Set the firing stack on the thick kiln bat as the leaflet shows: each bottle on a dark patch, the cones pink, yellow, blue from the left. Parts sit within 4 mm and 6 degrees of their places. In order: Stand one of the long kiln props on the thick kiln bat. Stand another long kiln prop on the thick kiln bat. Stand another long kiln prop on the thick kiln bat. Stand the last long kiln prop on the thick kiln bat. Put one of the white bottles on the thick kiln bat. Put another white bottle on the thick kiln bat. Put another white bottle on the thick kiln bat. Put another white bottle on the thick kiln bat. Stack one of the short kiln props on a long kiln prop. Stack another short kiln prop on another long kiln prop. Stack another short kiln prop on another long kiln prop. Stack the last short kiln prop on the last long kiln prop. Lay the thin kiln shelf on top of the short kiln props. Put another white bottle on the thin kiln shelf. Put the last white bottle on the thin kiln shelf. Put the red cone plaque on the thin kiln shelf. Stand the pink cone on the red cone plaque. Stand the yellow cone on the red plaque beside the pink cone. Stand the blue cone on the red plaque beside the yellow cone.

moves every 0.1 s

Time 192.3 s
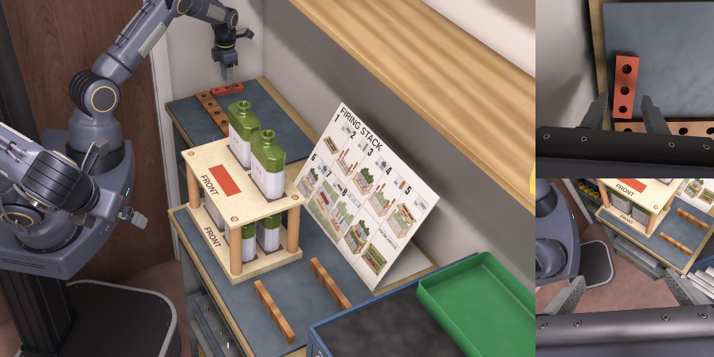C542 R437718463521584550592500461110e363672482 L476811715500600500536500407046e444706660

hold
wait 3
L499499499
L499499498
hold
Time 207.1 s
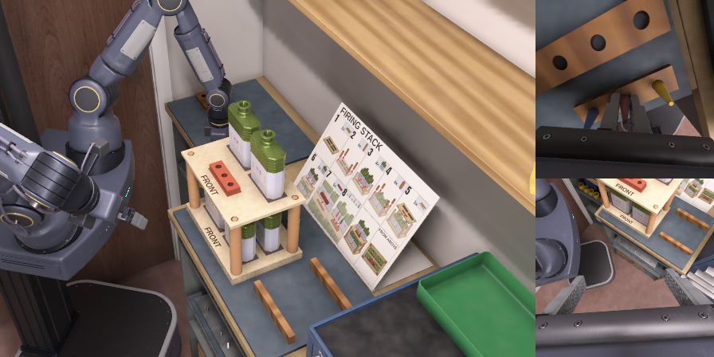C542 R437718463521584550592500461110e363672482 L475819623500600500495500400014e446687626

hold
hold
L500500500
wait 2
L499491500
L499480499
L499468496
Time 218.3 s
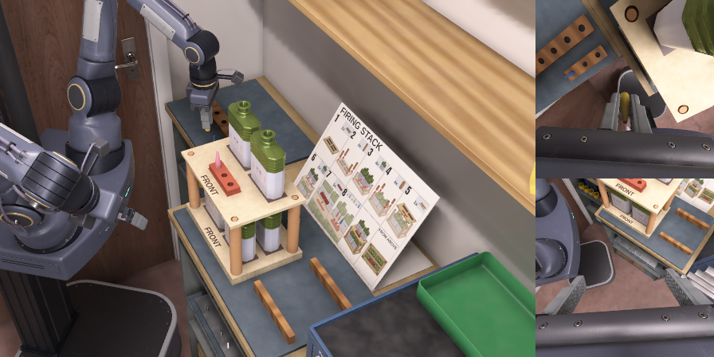C542 R437718463521584550592500462110e363672482 L469766593501600500480501402014e409671630

L492464458500509501500
L497467453500511500500
L502470452500511500500
L509473453499511501500
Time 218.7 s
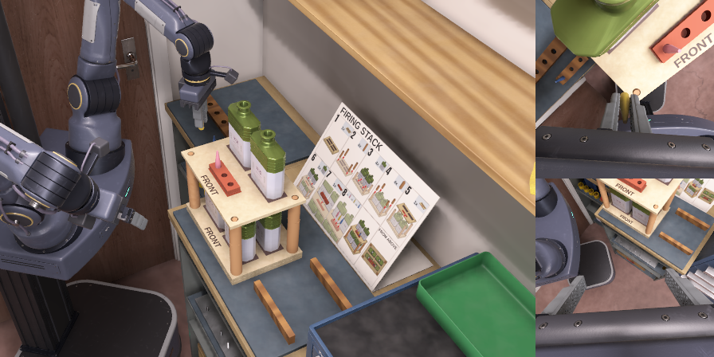C542 R437718463521584550592500461110e363672482 L468748571501600501464501407014e412670624

L515476454499510501500
L521486455500510500500
L525500457500510499500
L523522467499508500500
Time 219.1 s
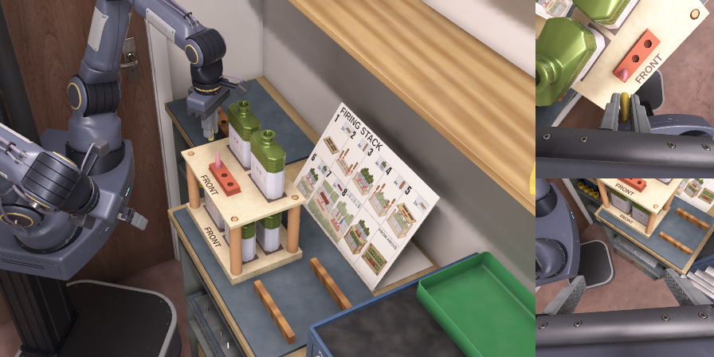C542 R437718463521584550592500461110e363672482 L476743551500600501450501413014e423672608

L518538478499505500500
L511539489499503499500
L506531495
L502517499
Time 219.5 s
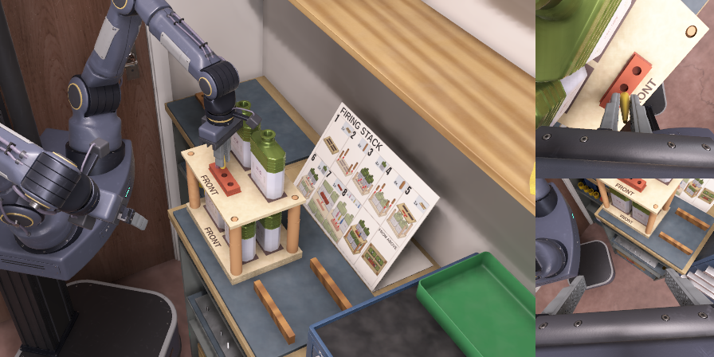C542 R437718463521584550592500461110e363672482 L482758544500600500446500416014e431676600

L500505501
L499500502500500500500
hold
hold
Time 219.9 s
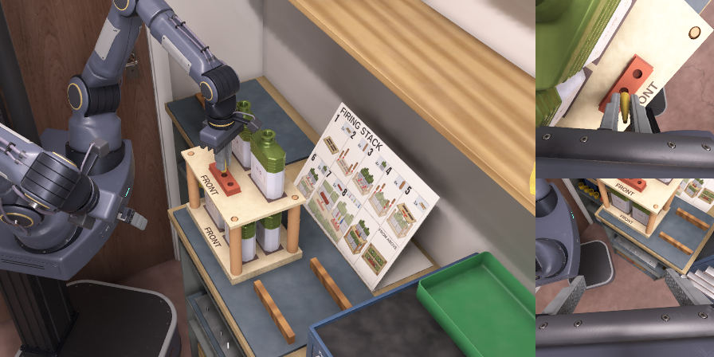C542 R437718463521584550592500461110e363672482 L482759544500600500446500416014e432676600

hold
hold
L499499502
hold
L499500502
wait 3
L499503501501501501500
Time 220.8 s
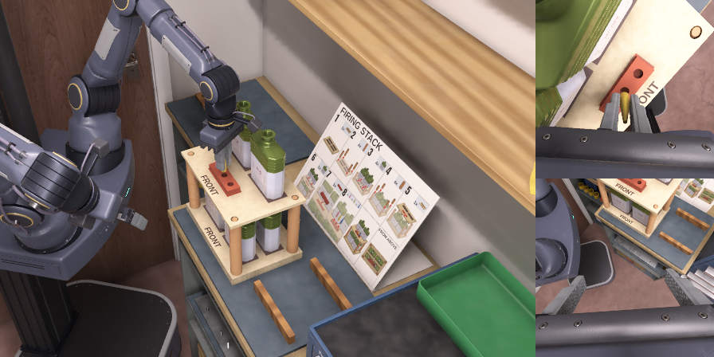C542 R437718463521584550592500461110e363672482 L482759545500600500446500416014e432676600

L500508501501501502500
L500510501501500502500
L500509502
L500507502
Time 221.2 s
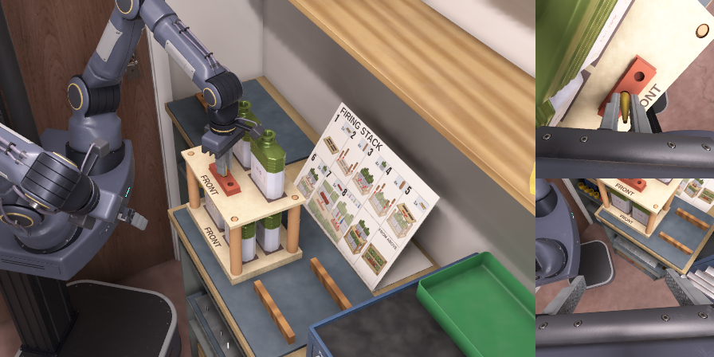C542 R437718463521584550592500461110e363672482 L482763545498600502445500416014e434677598

L499506501500500500500
L499506501
L499506501
hold
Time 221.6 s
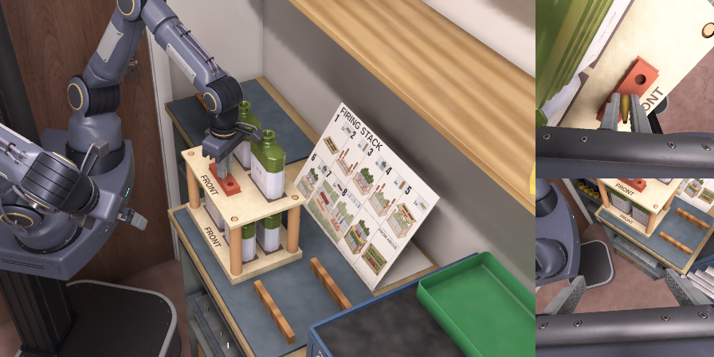C542 R437718463521584550592500461110e363672482 L482766545498600502445500416014e435678598

hold
hold
L500503501500500501509
hold
L499502501500500500500
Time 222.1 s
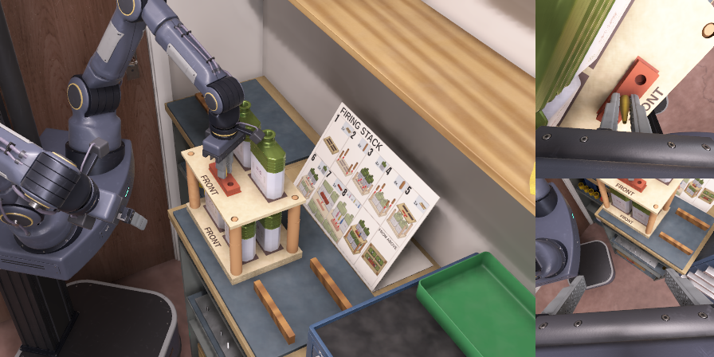C542 R437718463521584550592500462110e363672482 L483766545497600502445500416015e435678598

hold
hold
hold
L499491501
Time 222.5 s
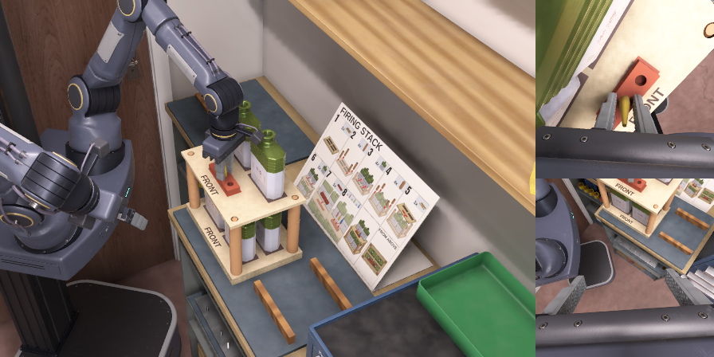C542 R437718463521584550592500461110e363672482 L482766545497600502445500416023e435678598

L500476501
L499461505500499500500
L498451511500498500500
L496449520500495500500
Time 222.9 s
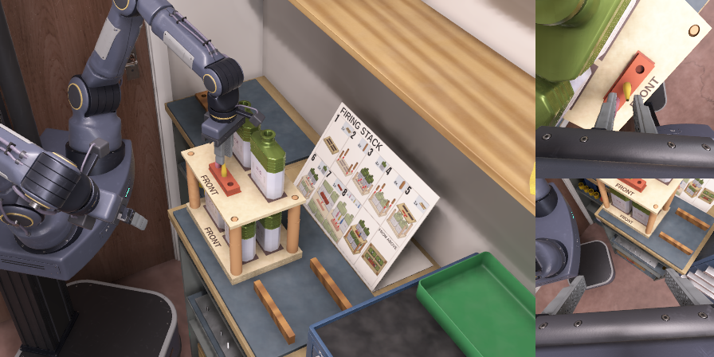C542 R437718462521584550592500462110e363672482 L482755546497600502446500416023e431676601

L495454530500493500500
L494460538500491500500
L494464544500489500500
L492477548500488500504
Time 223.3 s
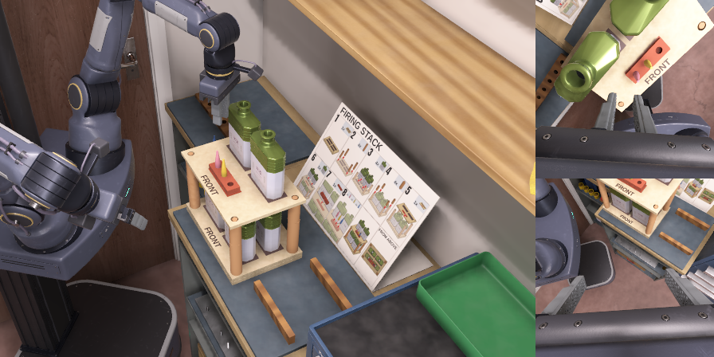C542 R437718463521584550592500462110e363672482 L480734561498600501458500409023e423672613

L492497550500488500500
L492516549501488500500
L493531545501489499500
L494539539500490499500
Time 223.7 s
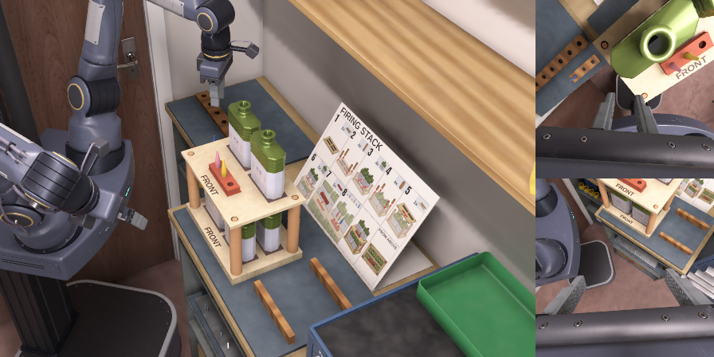C542 R437718463521584550592500462110e363672482 L477739582498600501475500403027e414670625

L494541537500491500500
L493541537500491500500
L493541536500491500500
L493542537500490499500
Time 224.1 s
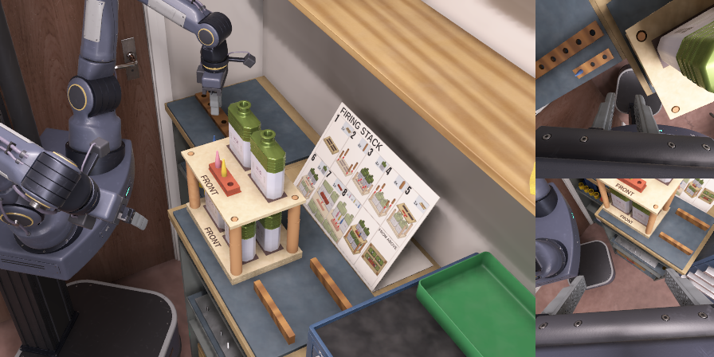C542 R437718463521584550592500462110e363672482 L475757597498600500488500401027e410671630

L494542537500491499500
L494541537500491499500
L494542538500491500500
L494542537500491500500
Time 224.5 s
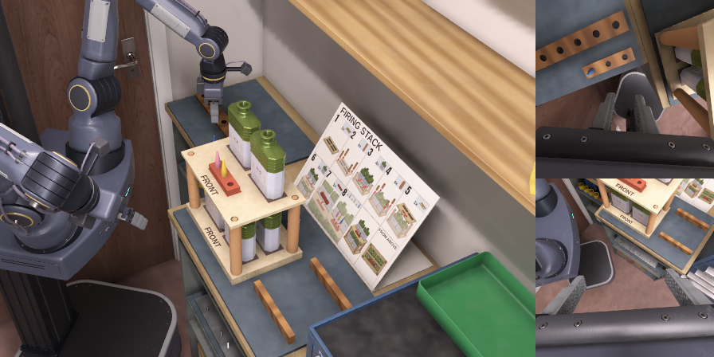C542 R437718463521584550592500461110e363672482 L473776613499600500502500400027e412672631

L494542537501491499500
L494541536501491499500
L493542536500491499500e529509496
L495538529500493499500e529511497
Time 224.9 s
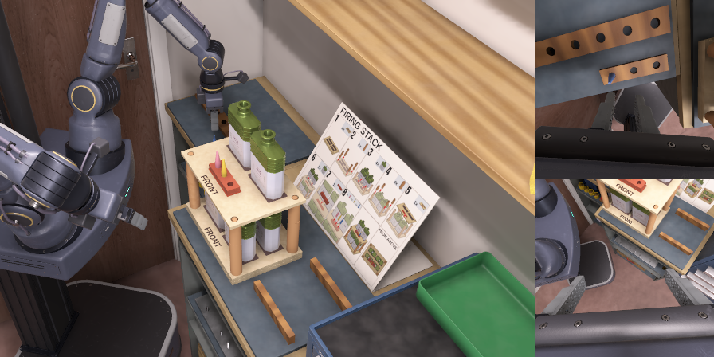C542 R437718463521584550592500461110e363672482 L470795629499600500516500401027e422674630

L497531519501495499500
L497521511
L498510504500499500500
hold
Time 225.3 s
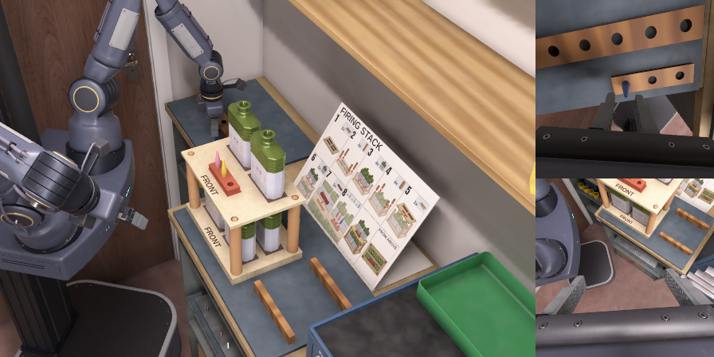C542 R437718463521584550592500461110e363672482 L470804635499600500521500402027e431678630

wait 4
L499499500
hold
L499499500
hold
hold
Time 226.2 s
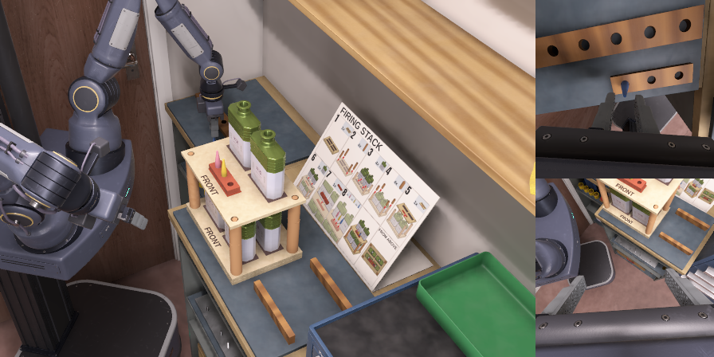C542 R437718463521584550592500461110e363672482 L470804634499600500521500402027e430678630

L499512500
L499525500500500499500
L499531500
L499528500
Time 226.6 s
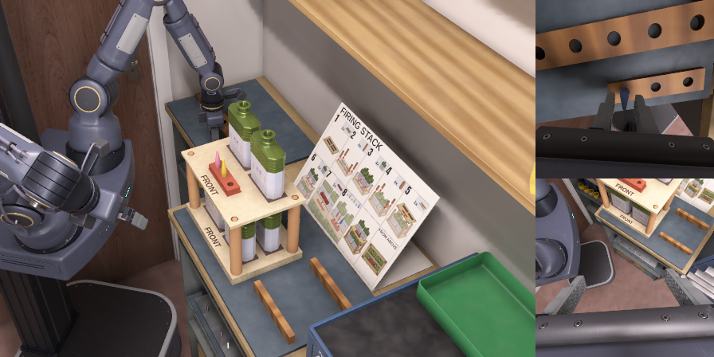C542 R437718463521584550592500461110e363672482 L470813634500600500521500402027e438683629

L499520500
L499510501
hold
L499501500
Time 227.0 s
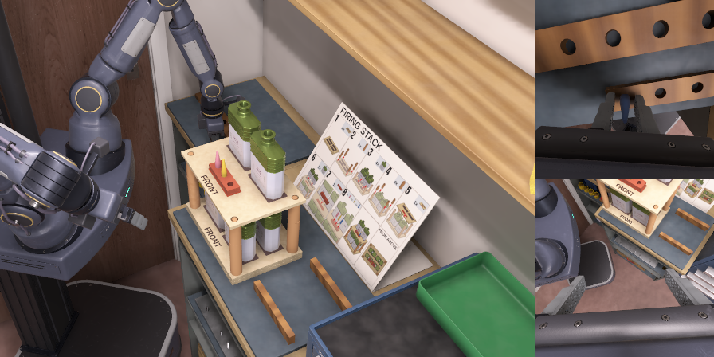C542 R437718463521584550592500461110e363672482 L470819634500600500521500402027e444686630

hold
L500499500500500500497
L500499500
hold
L499500500500500500497
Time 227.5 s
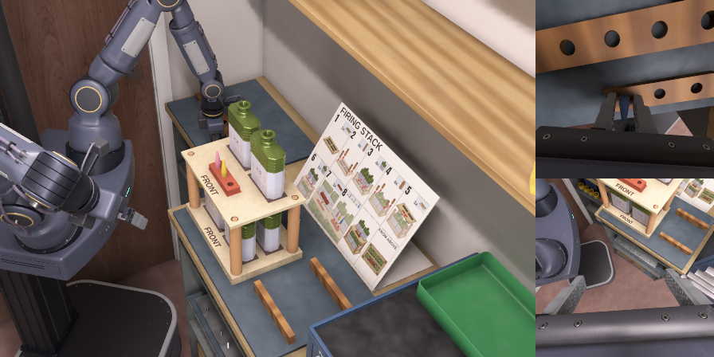C542 R437718463521584550592500461110e363672482 L470819634500600500521500402024e444686630

hold
L499499500500500500497
hold
L499499501500500500497
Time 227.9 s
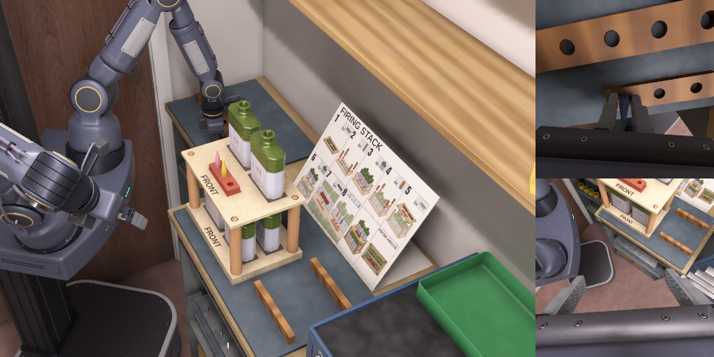C542 R437718463521584550592500461110e363672482 L470819634500600500521500402015e444686630

hold
L499500500500500500497
hold
L499500500500500500497
hold
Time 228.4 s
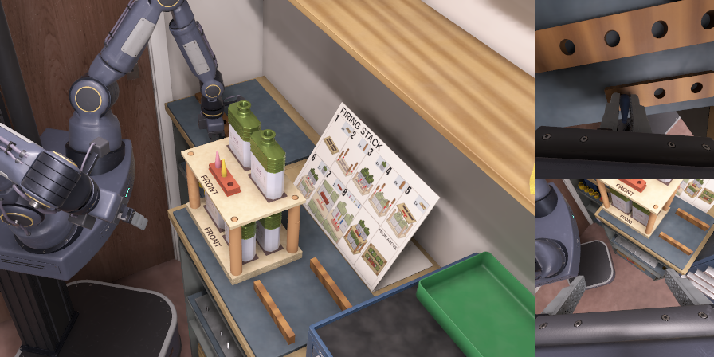C542 R437718463521584550592500461110e363672482 L470819634500600500521501402013e444686630

hold
L499491500
L498481498
L495471490
